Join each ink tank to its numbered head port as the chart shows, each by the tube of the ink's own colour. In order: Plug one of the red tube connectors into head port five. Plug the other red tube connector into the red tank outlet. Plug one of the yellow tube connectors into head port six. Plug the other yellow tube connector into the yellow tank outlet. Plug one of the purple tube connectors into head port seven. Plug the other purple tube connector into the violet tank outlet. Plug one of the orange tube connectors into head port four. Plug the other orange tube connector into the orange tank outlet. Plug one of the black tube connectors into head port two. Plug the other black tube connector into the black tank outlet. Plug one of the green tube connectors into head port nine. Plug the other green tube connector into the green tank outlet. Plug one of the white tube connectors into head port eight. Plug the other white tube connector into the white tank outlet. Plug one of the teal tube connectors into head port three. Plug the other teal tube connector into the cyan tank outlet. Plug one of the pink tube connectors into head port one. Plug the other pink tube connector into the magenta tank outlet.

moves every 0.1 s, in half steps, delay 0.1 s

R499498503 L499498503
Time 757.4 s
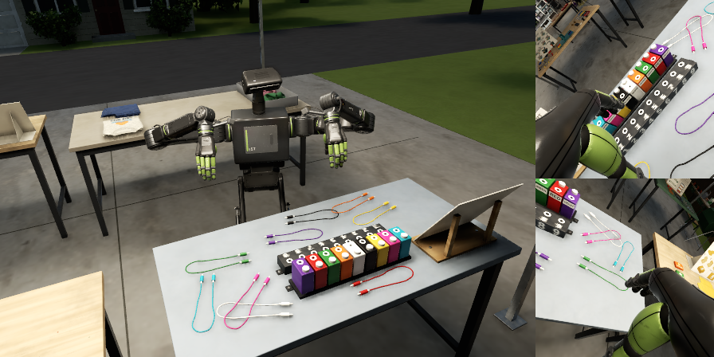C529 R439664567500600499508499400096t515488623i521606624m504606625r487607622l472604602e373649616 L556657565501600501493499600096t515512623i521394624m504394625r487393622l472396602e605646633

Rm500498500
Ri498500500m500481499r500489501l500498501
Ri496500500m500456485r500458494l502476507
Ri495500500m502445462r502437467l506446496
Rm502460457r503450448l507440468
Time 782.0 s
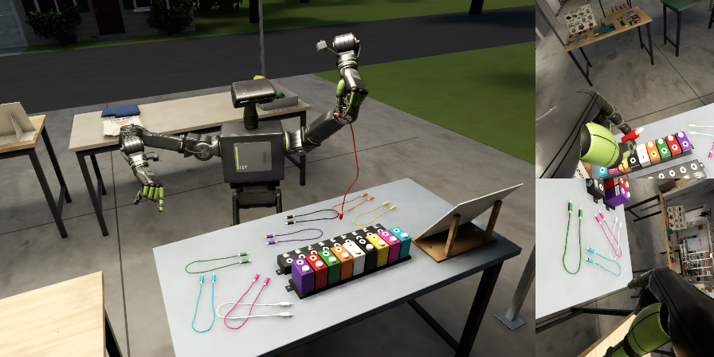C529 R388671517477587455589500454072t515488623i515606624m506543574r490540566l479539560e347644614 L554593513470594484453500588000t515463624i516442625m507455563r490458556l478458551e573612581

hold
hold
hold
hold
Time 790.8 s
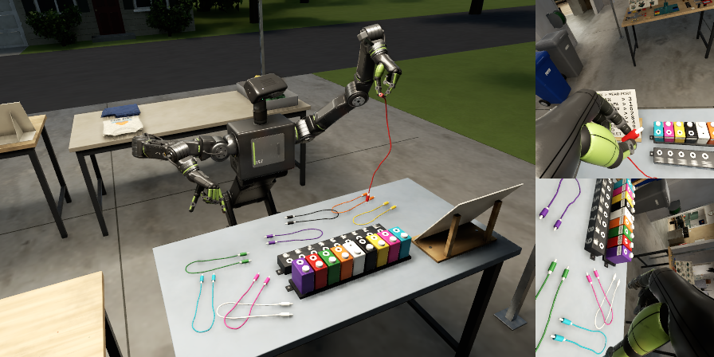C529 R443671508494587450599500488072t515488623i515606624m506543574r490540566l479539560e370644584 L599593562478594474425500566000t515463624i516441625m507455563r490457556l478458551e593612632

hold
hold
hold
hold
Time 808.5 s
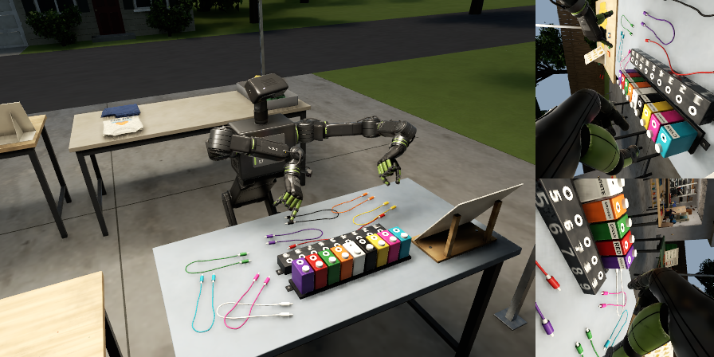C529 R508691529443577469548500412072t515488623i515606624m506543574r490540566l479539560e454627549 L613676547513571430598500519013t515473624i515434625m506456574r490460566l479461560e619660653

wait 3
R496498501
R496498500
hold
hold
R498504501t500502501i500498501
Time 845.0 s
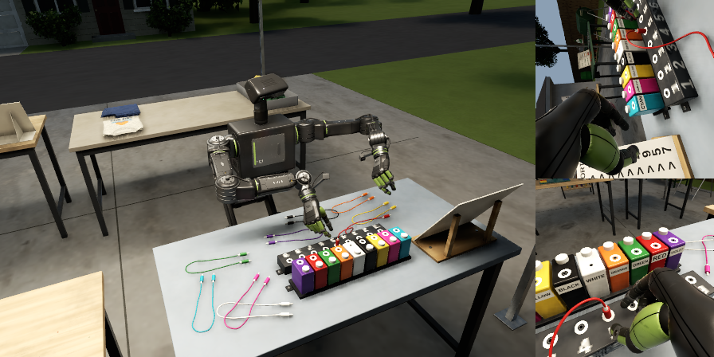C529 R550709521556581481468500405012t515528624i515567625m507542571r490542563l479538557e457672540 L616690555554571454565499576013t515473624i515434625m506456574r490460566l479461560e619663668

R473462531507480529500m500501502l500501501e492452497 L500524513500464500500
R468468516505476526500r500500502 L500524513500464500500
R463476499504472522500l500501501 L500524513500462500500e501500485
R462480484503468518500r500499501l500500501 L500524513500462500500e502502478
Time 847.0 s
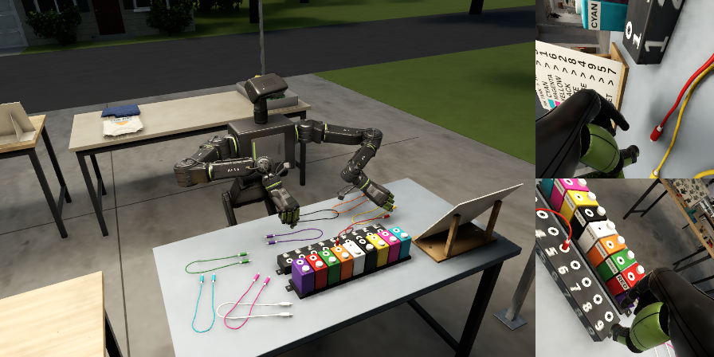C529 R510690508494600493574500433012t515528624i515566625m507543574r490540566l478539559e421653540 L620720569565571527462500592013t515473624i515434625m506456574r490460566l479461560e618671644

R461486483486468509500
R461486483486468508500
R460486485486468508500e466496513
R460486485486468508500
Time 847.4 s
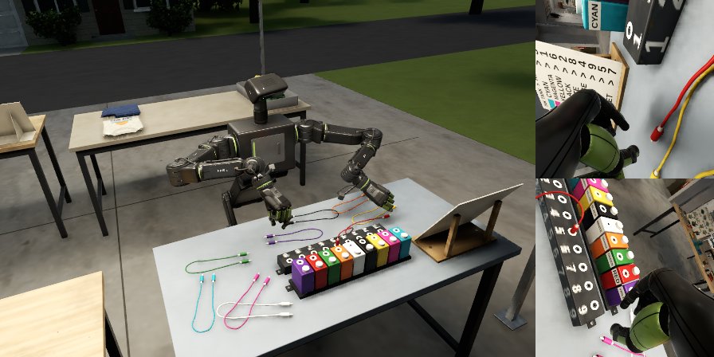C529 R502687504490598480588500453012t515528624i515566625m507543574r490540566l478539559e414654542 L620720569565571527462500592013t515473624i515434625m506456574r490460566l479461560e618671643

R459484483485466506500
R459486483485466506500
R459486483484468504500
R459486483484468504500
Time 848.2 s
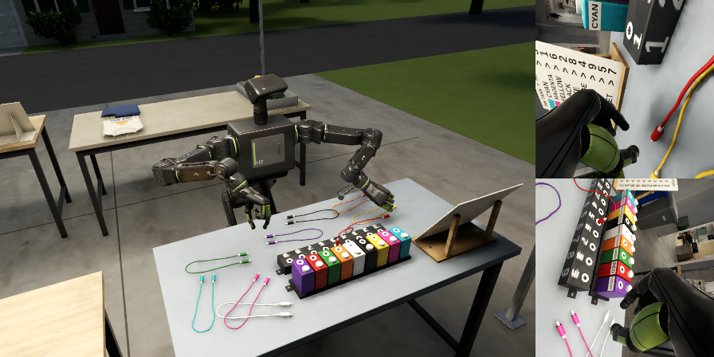C529 R485681495501589454600500502012t515528624i515566625m507543574r490540566l478539559e399657549 L620720569565571527462500592013t515473624i515434625m506456574r490460566l479461560e618671644

R459486483484468497500
R459486483484468497500
R459488481484468497500
R459488481485466495500e486506509
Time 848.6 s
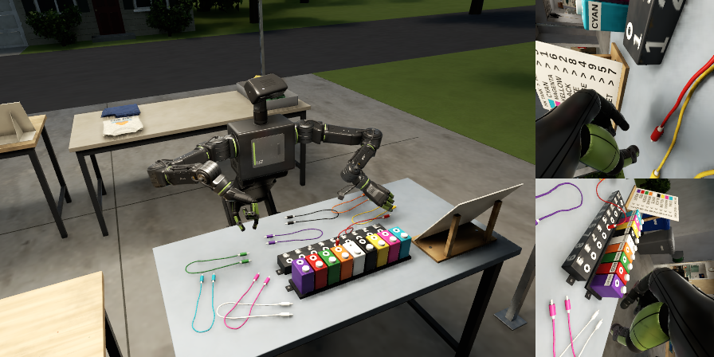C529 R476678491515582445597500526012t515528624i515566625m507543574r490540566l478539559e393660553 L620720569565571527462500592013t515473624i515434625m506456574r490460566l479461560e618671644

R459488481485466493500e486506509
R457488482485468493500
R459488481486470492500
R466488483487472494500
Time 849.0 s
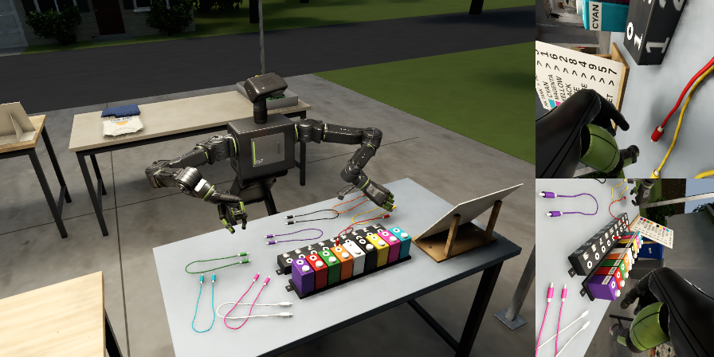C529 R468676486533574442588499548012t515528624i515566625m507543574r490540566l478539559e390662555 L620720569565571527462500592013t515473624i515434625m506456574r490460566l479461560e618671643

R482492492492484497500
R496496500497494499500
hold
hold
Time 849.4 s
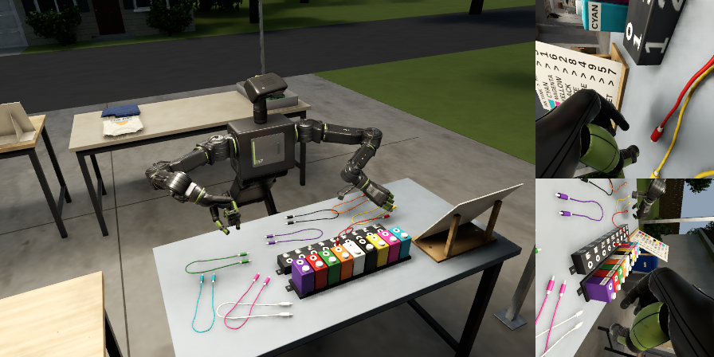C529 R464675484541571442582500558012t515528624i515566625m507543574r490540566l478539559e390663555 L620720569565571527462500592013t515473624i515434625m506456574r490460566l479461560e618671643

hold
R499498503
hold
R501498504 L498500501
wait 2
L501498502
hold
L499508503501500497500
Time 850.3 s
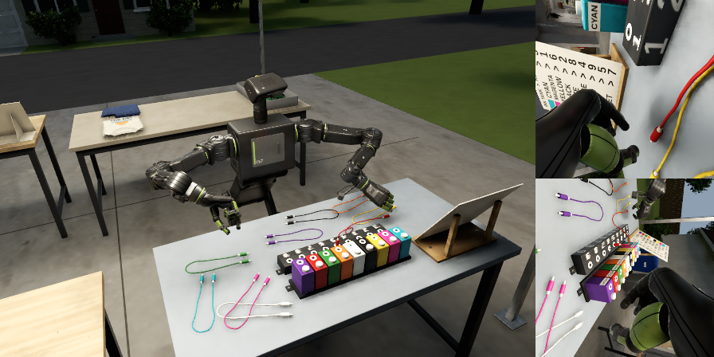C529 R465675484541571442582500557012t515528624i515566625m507543574r490540566l478539559e390663555 L620720568565571527462500592013t515473624i515434625m506456574r490460566l479461560e618671643

L495526504503500490500
L493536505504500488500
L493536505505500490500
L497532503
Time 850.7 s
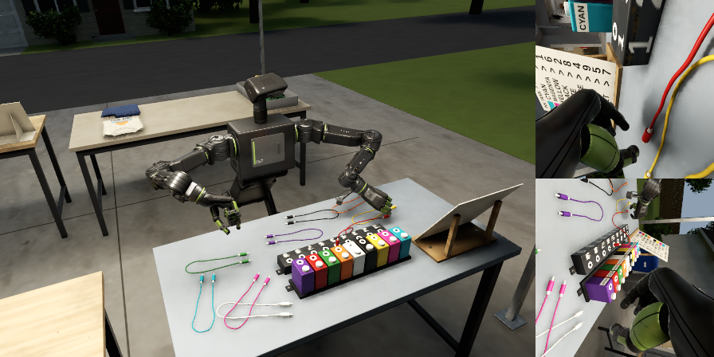C529 R465675484541571442582500557012t515528624i515566625m507543574r490540566l478539559e390663555 L619725569569567529462500592013t515473624i515434625m506456574r490460566l479461560e617673641

L499526503
L499516503
hold
L501500502
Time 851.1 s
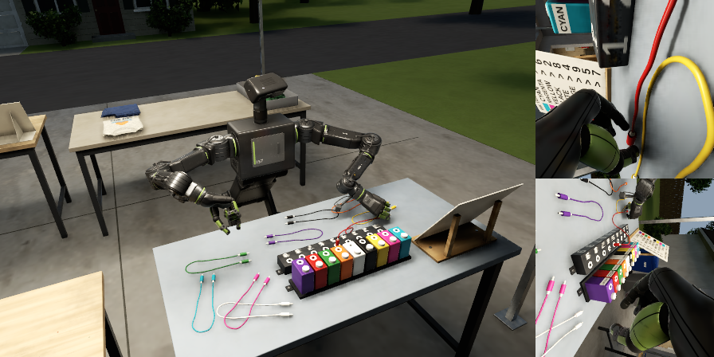C529 R465675484541571442582500557012t515528624i515566625m507543574r490540566l478539559e390663555 L619731569570565529462499592013t515473624i515434625m506456574r490460566l479461560e616676639

R499498503
hold
hold
L503500501
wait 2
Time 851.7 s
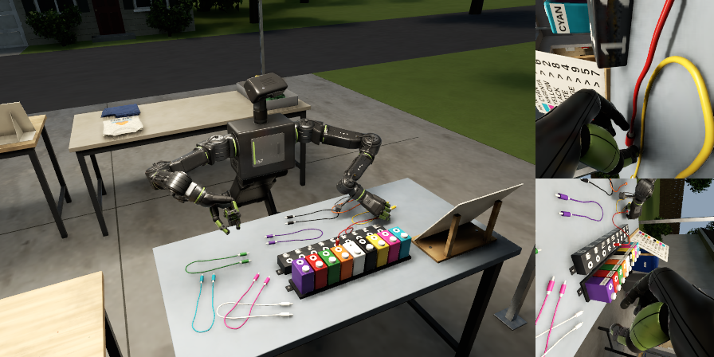C529 R465675484541571442582500557012t515528624i515566625m507543574r490540566l478539559e390663555 L619731569570565529462500592013t515473624i515434625m506456574r490460566l479461560e616676639

hold
Lt500496500i500505500
hold
Li501505500
Lt500497500i501505500
Lt500497500i501505500
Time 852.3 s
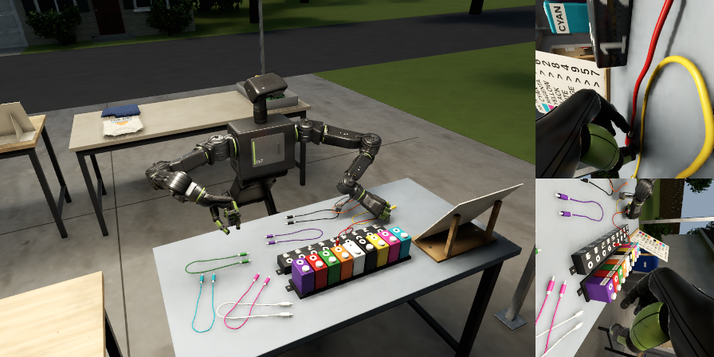C529 R465675484541571442582500557012t515528624i515566625m507543574r490540566l478539559e390663555 L619731569570565529462499592007t515469624i515438625m506456574r490460566l479461560e616676639

Lt500497500i500505500
Lt500497500i501506500
Lt500499500i500503499
Lt500495498i501506497m500500498r500500499l500500499
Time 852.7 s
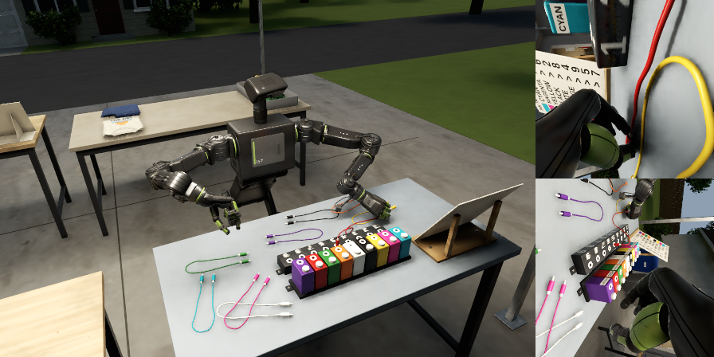C529 R465675484541571442582500557012t515528624i515566625m507543574r490540566l478539559e390663555 L619731569570565529462500592003t515467624i516442626m506456574r490460566l479461560e616676639

Lt501491497i502509496m500500497r500500497l500500497
Lt501493498i501506498m500500497
Lm500500497r500500497l501500497
Lt501493498i501507498m500500497r500500497l501499498
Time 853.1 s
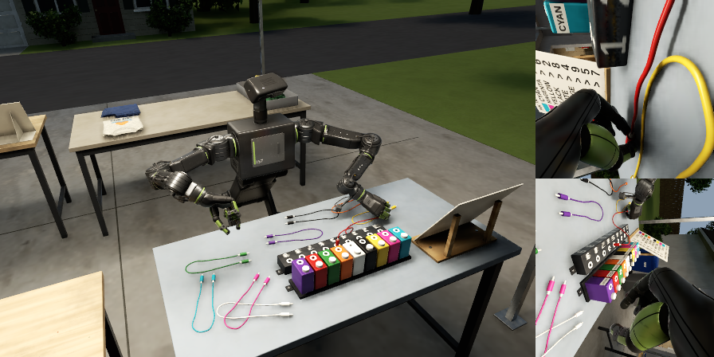C529 R465675484541571442582500557012t515528624i515566625m507543574r490540566l478539559e390663555 L619731569570565529462500592002t515467624i516443625m506456572r490460563l479461557e616676639

L501500502m500500497l501499498
Lm500500497r500500497l500500498
Lm500500497l500500498
Lt501491497i501508497m500500497r500499497l500500498
Lt501489497i501510497m500500497l500499498
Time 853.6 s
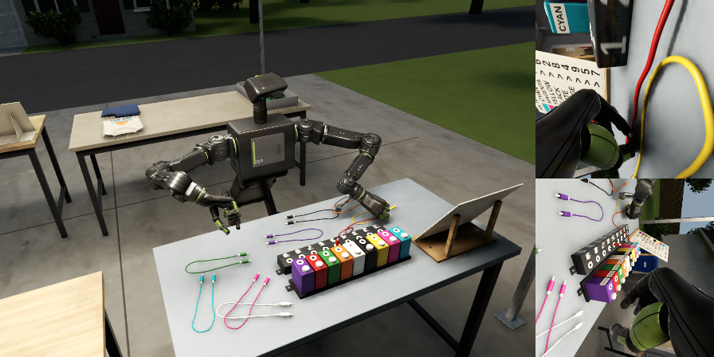C529 R464675484541571442582500557012t515528624i515566625m507543574r490540566l478539559e390663555 L619731569570565529462500592002t515467624i516443625m506456567r490460559l479460553e616676639

Lt502488497i502511496m500500497
R500494496500498500500 L501488504t502487496i502512495r500499499l500499499
R500486483500492500500 L501470504t502486495i502514494m500499498l500499499
R499478470500488500500 L494452496499498503500t501488496i502511496r500499499
R499474458500484500500 L481444488497496508500t501493498i501506498r499499499
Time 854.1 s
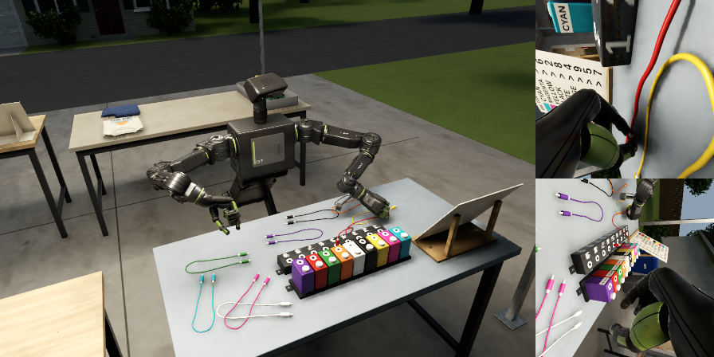C529 R464674482542571443580500560012t515528624i515566625m507543574r490540566l478539559e393663553 L619728569570565529462499592001t515466624i516444625m506455563r490458557l478459552e616675640

R498472456500484500500 L462446478493494515500t501494499
R499476464501486502500 L444456465488488524500i501506498m500501501e487488454
R500482478499490503500 L435466458486486526500r500500501l500500501e484488446
L432466457485486527500
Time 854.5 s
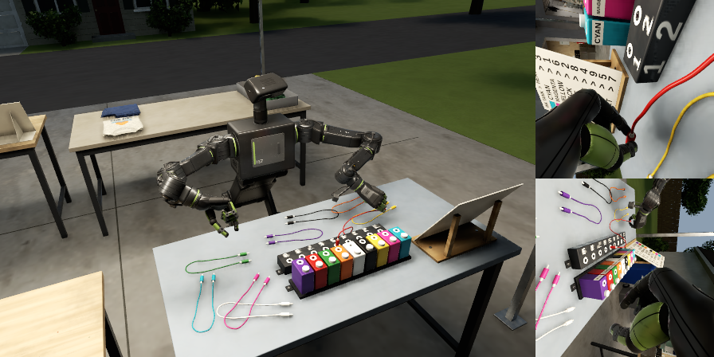C529 R465669473549571449573499569012t515528624i515566625m507543574r490540566l478539559e407658545 L611718564561574529457500590002t515467624i516443625m506455563r490458556l478458551e615672635

L431466458483486530500
R497498503 L431468458483486530500
L431470458483486528500
L432470457482486526500
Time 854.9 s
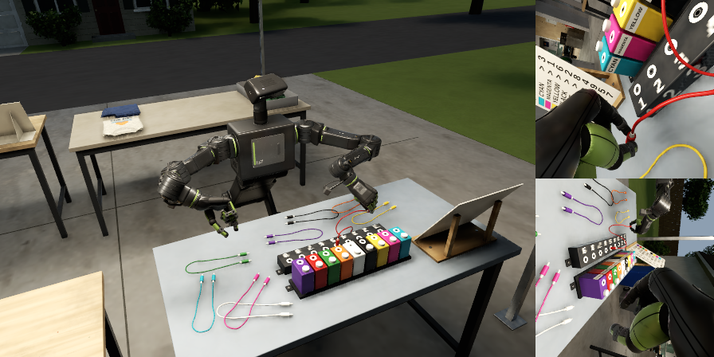C529 R464668472549571450571500570012t515528624i515566625m507543574r490540566l478539559e409657544 L595712554540588525447500585002t515466624i516443625m506456564r490458557l478458552e611671623

L433470459480486527500
L433470459480486527500e471500457
L433470459479486525500e473498461
L431468460478486526500e471500462
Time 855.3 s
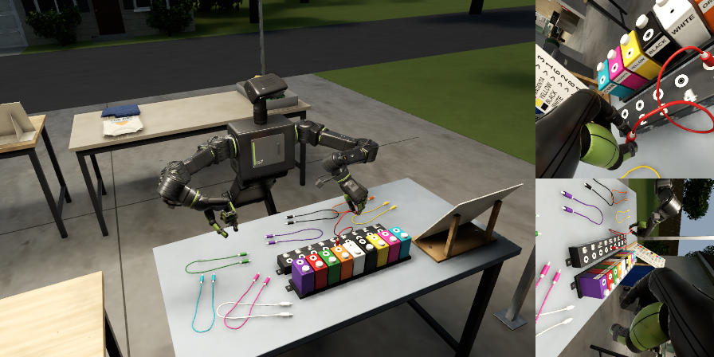C529 R464668472549571450571500570012t515528624i515566625m507543574r490540566l478539559e409657544 L579706544519597516438499579002t515466624i516443625m506456564r490458557l478458552e605672614

L432472462478486526500e469502463
L434472461477486524500
L434470461476486522500
L432472462476486522500
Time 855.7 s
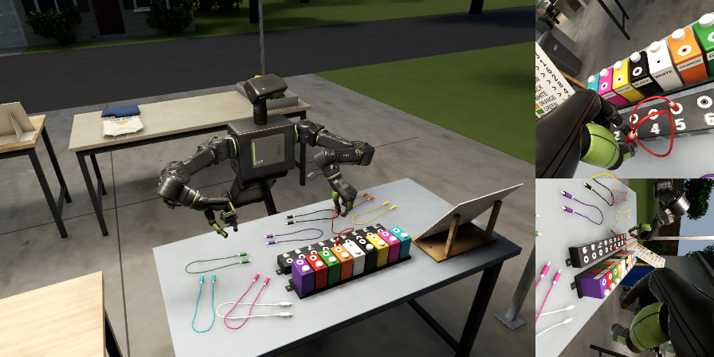C529 R464668472549571450571500570012t515528624i515566625m507543574r490540566l478539559e409657544 L563700534500600500430500572002t515466624i516443625m506456564r490458557l478458552e598672605

L432474462476486522500
L432472462474486523500
L432474462474486521500
L432474462474486521500e456504469
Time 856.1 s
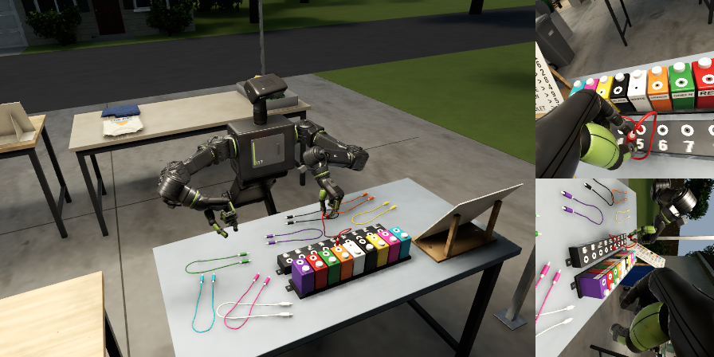C529 R464668472549571450571500570012t515528624i515566625m507543574r490540566l478539559e409657544 L547694524484597481423500564002t515466624i516443625m506456564r490458557l478458552e589674598

L432474462473486519500e459486471
L430472462472486517500e460480472
L435474465474486516500e456492474
L440476467476488516500e455502476
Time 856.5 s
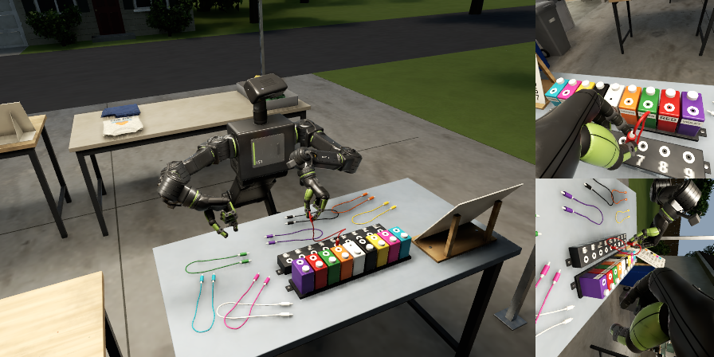C529 R464668472549571450571500570012t515528624i515566625m507543574r490540566l478539559e409657544 L531689514474588460416500555002t515466624i516443625m506456564r490458557l478458552e580672591

L457484478481492512500e466502483
L482492492491496505500
hold
hold
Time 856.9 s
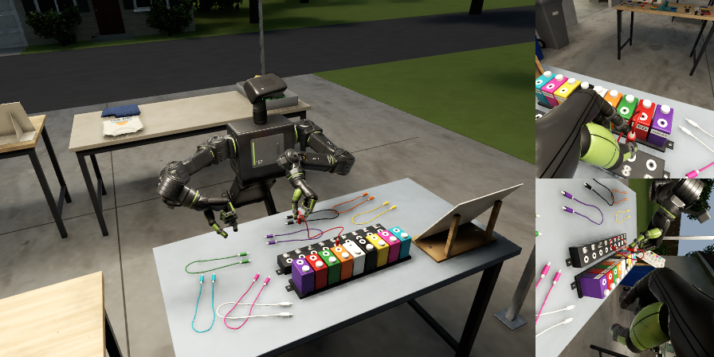C529 R464668472549571450572500570012t515528624i515566625m507543574r490540566l478539559e409657544 L522685508470580448413500549002t515466624i516443625m506456564r490458557l478458552e573672588

hold
hold
hold
R502496506
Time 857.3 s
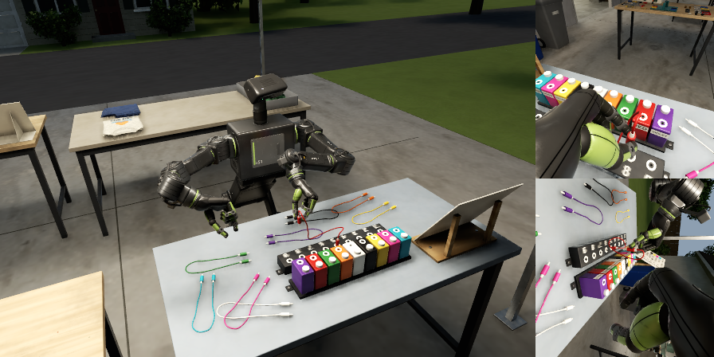C529 R464668472549571450571500570012t515528624i515566625m507543574r490540566l478539559e409657544 L522685508470580448413500549002t515466624i516443625m506456564r490458557l478458552e573672588

R504496505
hold
Lt501493498i501505499m500500501
hold
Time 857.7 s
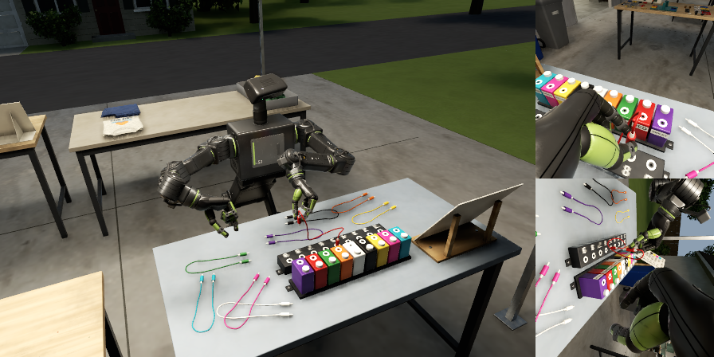C529 R465668472549571450571500570012t515528624i515566625m507543574r490540566l478539559e409657544 L522685508470580448413500549002t515466624i516443625m506456564r490458557l478458552e573672588

L503498501
L508508486498496501500
L516518468496494501500
L521524454494492502500
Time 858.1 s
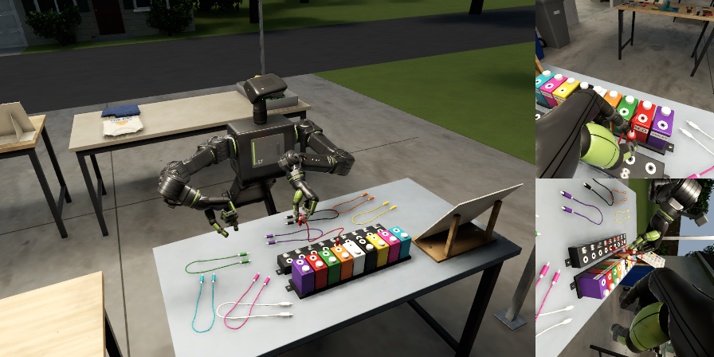C529 R465667472549571450571500570012t515528624i515566625m507543574r490540566l478539559e409657544 L523687505471579447412500548002t516466624i516442626m506456565r490458557l478458552e573673588

L523526448493490503500
L524528446493490503500i500508497
L523528448493492503500t501492497i501509496m500500499r500499499
L523526453494492502500t501490497i502511496l501500499
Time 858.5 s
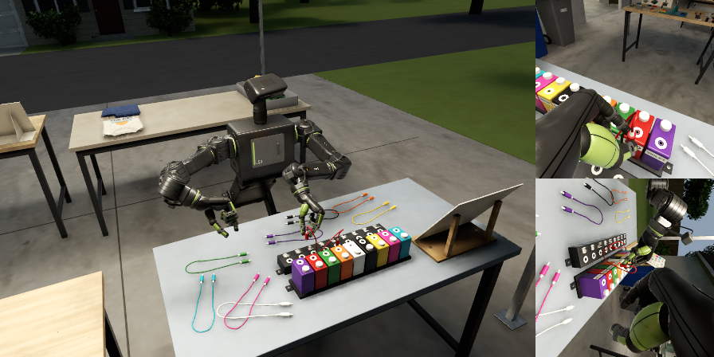C529 R465668472549571450571500570012t515528624i515566625m507543574r490540566l478539559e409657544 L528693493473577442409500542001t516466624i516443626m506456565r490458557l478458552e569676586

L519524461496494501500t501488496i502511496m500499499e478500491
L517520470496496501500t501487496i502513496m500499499r500500499
L512514481t501485495i502514495
L505508492t501488496i502512496
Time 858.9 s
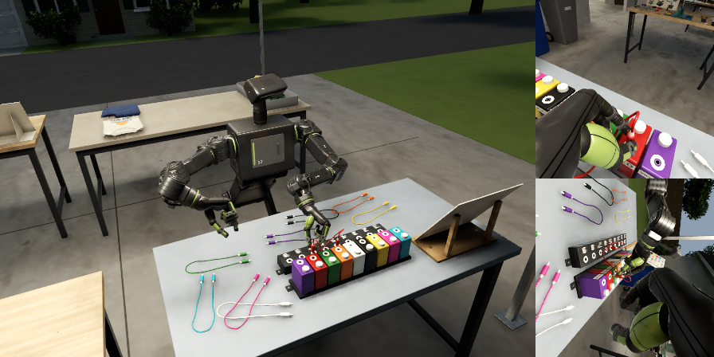C529 R465668472549571450571500570012t515528624i515566625m507543574r490540566l478539559e409657544 L531698484474575439408500538001t516465624i516443626m506455563r490457556l478458551e565677585

Lt500493498i501507498
L501498504t500495498i501506498
Lm500501501r500500501
Ll500500501
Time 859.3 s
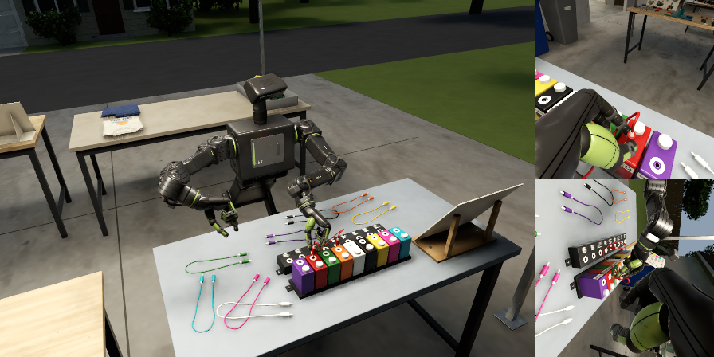C529 R465668472549571450571500570012t515528624i515566625m507543574r490540566l478539559e409657544 L532699483474575439408500538002t515466624i516443626m506455563r490457556l478458551e565677585

Lt500493498
L501498502
L501502502e497492497
L499504503t501494499i501507498e496490495
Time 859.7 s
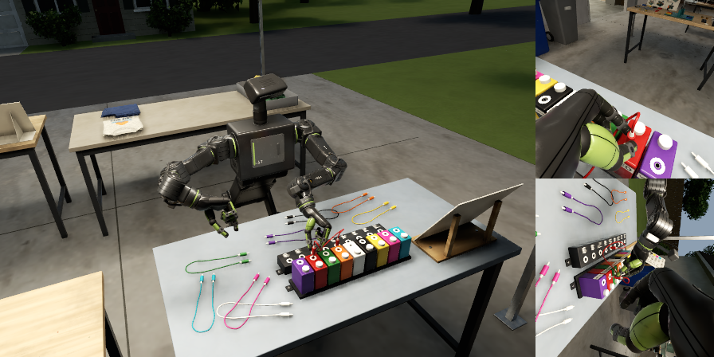C529 R465668472549571450571500570012t515528624i515566625m507543574r490540566l478539559e409657544 L532700483474575439408500538002t515466624i516443626m507456564r490457557l478458552e565677585

L501504502e499490498
L501506502e500494500
L503506503
L503506503
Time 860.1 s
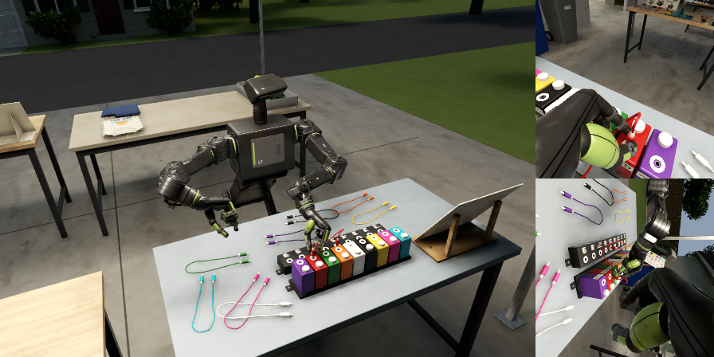C529 R465668472549571450571500570012t515528624i515566625m507543574r490540566l478539559e409657544 L532701483474575438408500538002t516466624i516443626m507456564r490457557l478458552e565675585

hold
Lt500492498i501510497
Lt500490497i502511496r500500499l500500499
Lt500488497i502513496m500499499
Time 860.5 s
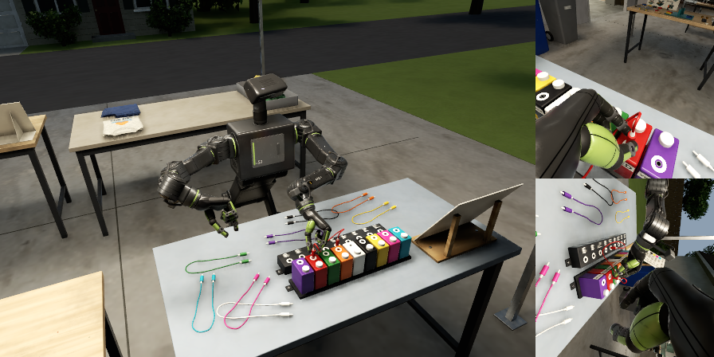C529 R465668472549571450571500570012t515528624i515566625m507543574r490540566l478539559e409657544 L532702483474574438408500538002t516466624i516444626m507456564r490457557l478458552e565676585

L500504504t501480493i503520492l501500500
L498508505t502471487i505529485
L499512503t503468485i504532482
L501514502
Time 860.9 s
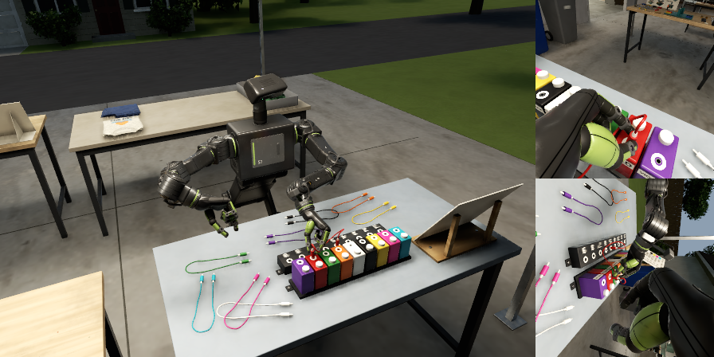C529 R465667472549571450571500570012t515528624i515566625m507543574r490540566l478539559e409657544 L531702483474574438408500538000t515465624i519445626m507455563r490457556l479458552e565676585

L501516502l500500499
L499518503
L499520503
L499518503
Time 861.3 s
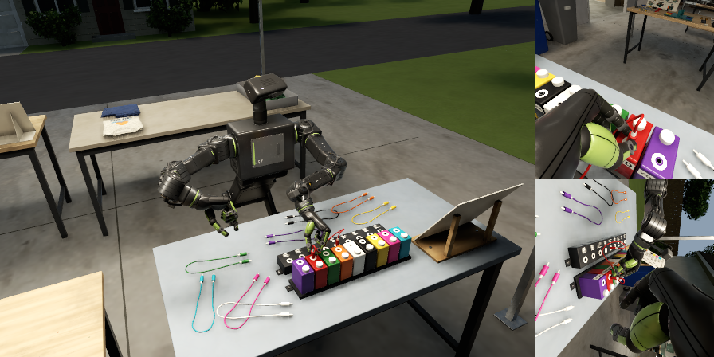C529 R465667473549571450571500570012t515528624i515566625m507543574r490540566l478539559e410657544 L531703483474574438408500538000t516464624i517445626m507455563r490457556l478458551e565677585

hold
hold
L501518502
L501520502
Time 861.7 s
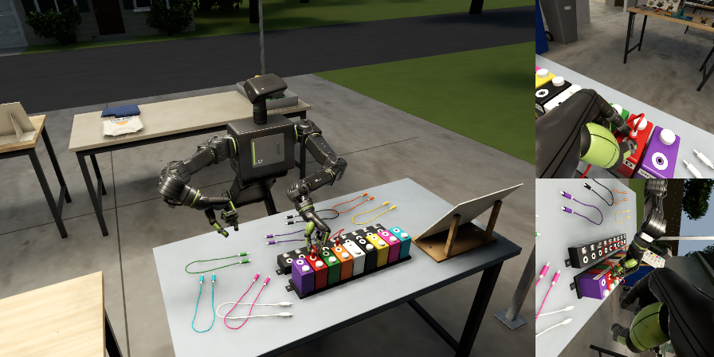C529 R465667472549571450571500570012t515528624i515566625m507543574r490540566l478539559e410657544 L531703483474574438408500538000t516464624i517445626m507455563r490457556l478458551e565677585

L499520503
hold
L498520501
hold
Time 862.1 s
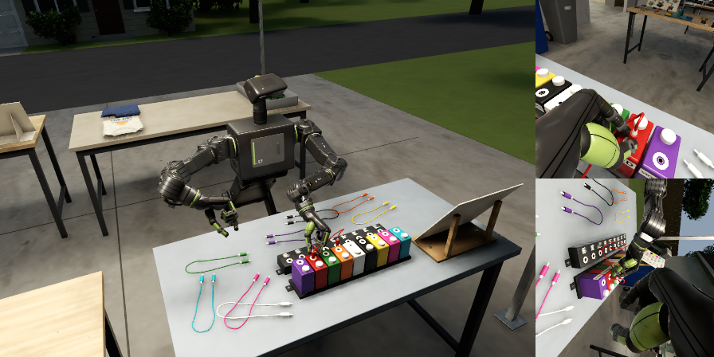C529 R465667473549571450571500570012t515528624i515566625m507543574r490540566l478539559e410657544 L532704484474574437408500538000t518464624i517445626m507455563r490457556l478458551e565678585

hold
L500520500
hold
L499520503
hold
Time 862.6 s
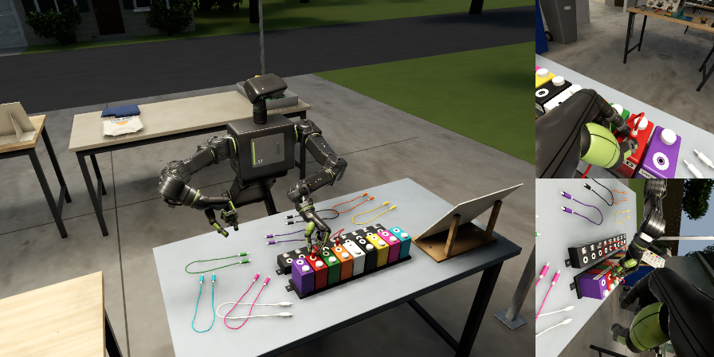C529 R465667473549571450571500570012t515528624i515566625m507543574r490540566l478539559e410657544 L532704484474574437408500538000t518464624i516445625m507455563r490457556l478458551e565678585

L498518501
L492498495t503479490i504522488
L492490495t504480492i504520490l500500501
L492490497t502498501i500501500m500502510r500502509l501503508
